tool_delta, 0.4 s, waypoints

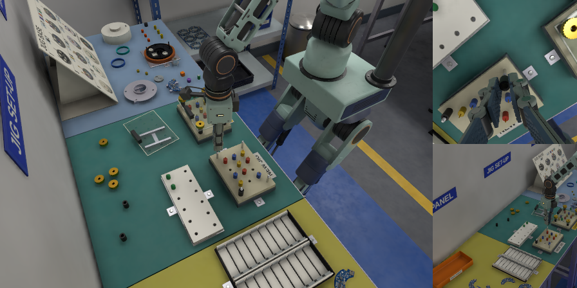R 5 647 549, 0 100 0, -8 0 100, 14. Base. Camera 756, 0 77 64, 100 0 0

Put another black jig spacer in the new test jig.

R501499525500500500486 B500500500
